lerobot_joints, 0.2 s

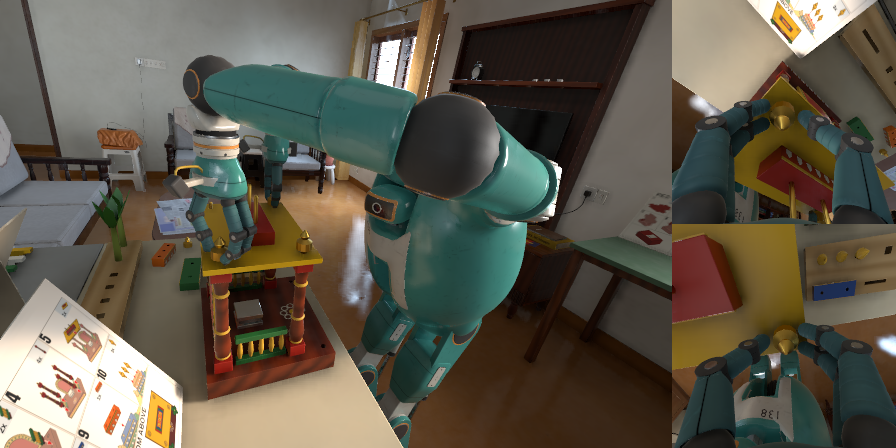R joints 117 63 -84 118 -69 84 -6, 379 -120 296, 0 -1 -100, -12 -99 1, 31, tips 0 -24 145, 12 24 147, -12 23 147. L joints 108 50 -77 84 -76 93 8, 516 114 295, 0 0 -100, 65 -76 0, 31, tips 0 25 145, 12 -23 147, -12 -24 147. Torso joints 470. Base. Camera 541 579 539, -40 -83 -38, -92 38 12
{"right_j1.pos": 116.9, "right_j2.pos": 63.2, "right_j3.pos": -84.2, "right_j4.pos": 118.0, "right_j5.pos": -68.6, "right_j6.pos": 83.5, "right_j7.pos": -5.6, "right_grip.pos": 24, "right_thumb_x.pos": 0.0, "right_thumb_y.pos": -24.3, "right_thumb_z.pos": 145.3, "right_index_x.pos": 11.5, "right_index_y.pos": 23.6, "right_index_z.pos": 147.0, "right_middle_x.pos": -11.5, "right_middle_y.pos": 23.4, "right_middle_z.pos": 146.9, "left_j1.pos": 108.0, "left_j2.pos": 49.8, "left_j3.pos": -76.8, "left_j4.pos": 83.8, "left_j5.pos": -76.3, "left_j6.pos": 93.3, "left_j7.pos": 8.1, "left_grip.pos": 24, "left_thumb_x.pos": 0.0, "left_thumb_y.pos": 24.5, "left_thumb_z.pos": 145.3, "left_index_x.pos": 11.5, "left_index_y.pos": -23.1, "left_index_z.pos": 146.7, "left_middle_x.pos": -11.5, "left_middle_y.pos": -23.6, "left_middle_z.pos": 146.6, "t1.pos": 469.9, "forward.pos": 0.0, "left.pos": 0.0, "turn_left.pos": 0.0}

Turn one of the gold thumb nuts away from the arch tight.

{"right_j1.pos": 114.5, "right_j2.pos": 63.0, "right_j3.pos": -81.7, "right_j4.pos": 118.0, "right_j5.pos": -69.4, "right_j6.pos": 85.0, "right_j7.pos": -33.4, "right_grip.pos": 24, "right_thumb_x.pos": 0.0, "right_thumb_y.pos": -23.8, "right_thumb_z.pos": 145.2, "right_index_x.pos": 11.5, "right_index_y.pos": 22.9, "right_index_z.pos": 146.9, "right_middle_x.pos": -11.5, "right_middle_y.pos": 22.9, "right_middle_z.pos": 146.8, "left_j1.pos": 109.0, "left_j2.pos": 50.1, "left_j3.pos": -78.6, "left_j4.pos": 83.9, "left_j5.pos": -75.3, "left_j6.pos": 92.1, "left_j7.pos": 36.8, "left_grip.pos": 24, "left_thumb_x.pos": 0.0, "left_thumb_y.pos": 24.6, "left_thumb_z.pos": 145.3, "left_index_x.pos": 11.5, "left_index_y.pos": -22.6, "left_index_z.pos": 146.6, "left_middle_x.pos": -11.5, "left_middle_y.pos": -23.3, "left_middle_z.pos": 146.5, "t1.pos": 470.5, "forward.pos": 0.0, "left.pos": 0.0, "turn_left.pos": 0.0}
